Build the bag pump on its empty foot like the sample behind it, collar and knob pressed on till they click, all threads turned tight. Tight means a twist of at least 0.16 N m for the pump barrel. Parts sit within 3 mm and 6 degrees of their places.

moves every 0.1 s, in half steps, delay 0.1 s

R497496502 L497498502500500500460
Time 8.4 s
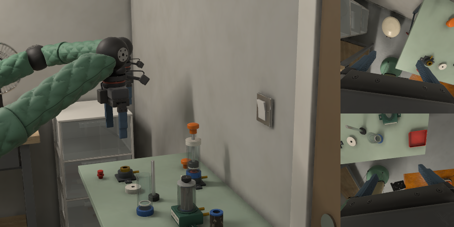C515 R460603601500600500540500409110e375595521 L450622777500600500540500408110e344584845

L495502492500500500460
L490512476500500500460
L482524452500500500460
L477534434500500500466
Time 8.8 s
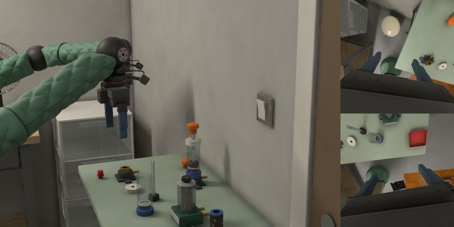C515 R460603601500600500540500408110e375595521 L449624773500600500540500408074e345584845

L475540419
L472546411
L470550408e539518468
L470550408e540516465
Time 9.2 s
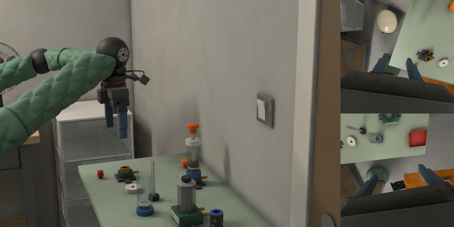C515 R461603601500600500540500408110e375595521 L444633756500600500540500408050e349587842

L468548409
L468550409
L472552411
L473554413
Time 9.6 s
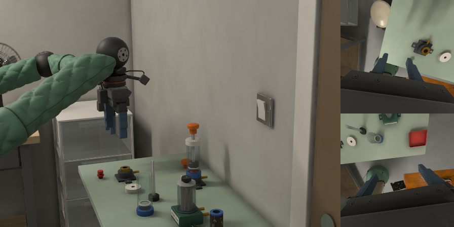C515 R460603601500600500540500409110e375595521 L438644737500600500540500408050e356590835

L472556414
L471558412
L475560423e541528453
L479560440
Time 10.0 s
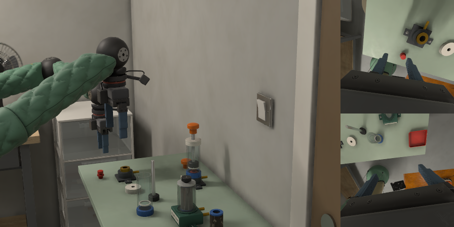C515 R461603601500600500540500409110e375595521 L433657718500600500540500408050e365595827

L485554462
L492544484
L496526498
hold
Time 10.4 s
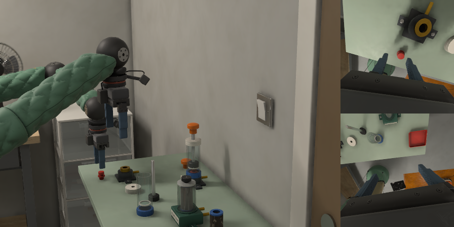C515 R461603601500600500540500409110e375595521 L431668711500600500540500408050e369600821

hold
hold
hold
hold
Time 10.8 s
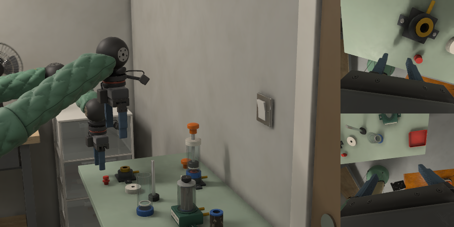C515 R460603601500600500540500408110e375595521 L431669711500600500540500408050e370601821

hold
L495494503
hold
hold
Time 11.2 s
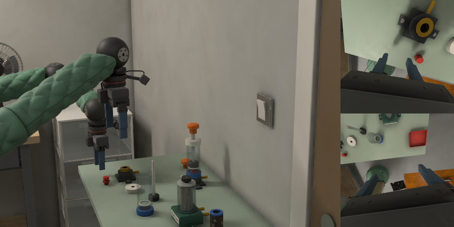C515 R461603601500600500540500408110e375595521 L431669712500600500540500408050e370601822

hold
L499482498
L502466492
L510454475
L518456458
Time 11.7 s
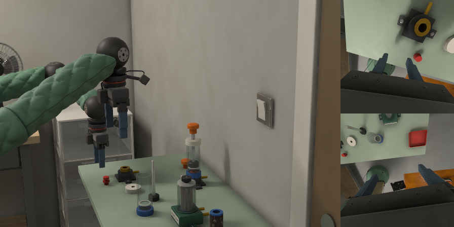C515 R461603601500600500540500408110e375595521 L431665711500600500540500408050e370599821

L525472442
L526496436
L520522452
L512536471
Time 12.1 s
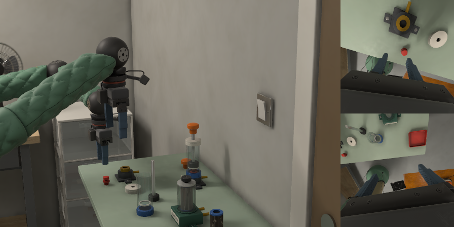C515 R460603600500600500540500408110e375595521 L436660700500600500540500408050e376597811

L505538490
L498530497
L496514500
L497504499
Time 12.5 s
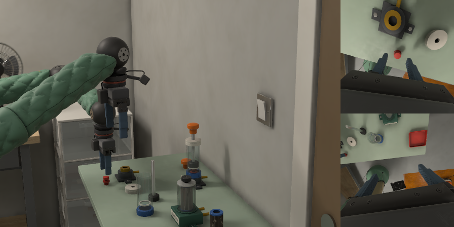C515 R461603601500600500540500409110e375595521 L438668696500600500540500409050e378602807

Le505500490
hold
hold
L497510502
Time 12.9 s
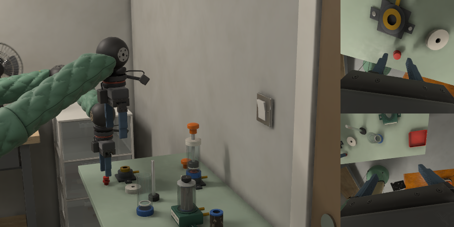C515 R460603601500600500540500408110e375595521 L438669695500600500540500408050e378601806

L497524502
L497528502
L498524501
L498512501
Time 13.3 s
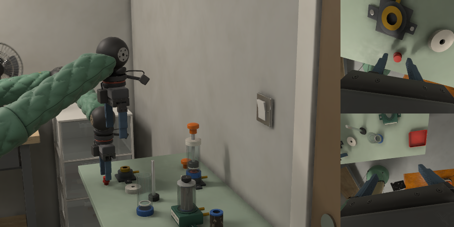C515 R460603601500600500540500409110e375595521 L438673696500600500540500408050e379603807

R496496500
hold
L497496499500500500460
L498498501500500500460
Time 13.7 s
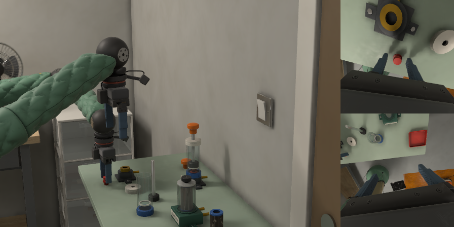C515 R460603601500600500540500409110e375595521 L438675696500600500540500408050e379605807

L498498501500500500460
L497496502499500498477
hold
hold
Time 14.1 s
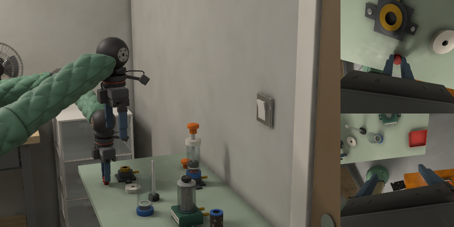C515 R460603601500600500540500409110e375595521 L438675696500600500540500408020e379605807

hold
hold
L498482501
L499464503
L505442508
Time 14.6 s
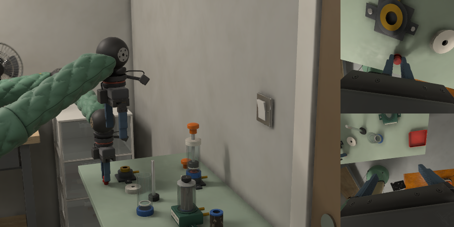C515 R460603601500600500540500409110e375595521 L438674696500600500540500408020e379604807

L516428518
L533420534
L545422545
L551432551
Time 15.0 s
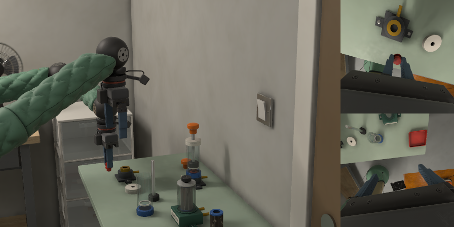C515 R460603601500600500540500409110e375595521 L442661699500600500540500408020e377598808

L547454548
L539480539
L527504528
L511524514
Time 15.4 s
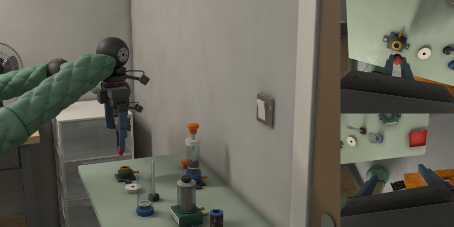C515 R460603601500600500540500408110e375595521 L453651709500600499540499408020e375595810

L503528505
L498520501
hold
hold
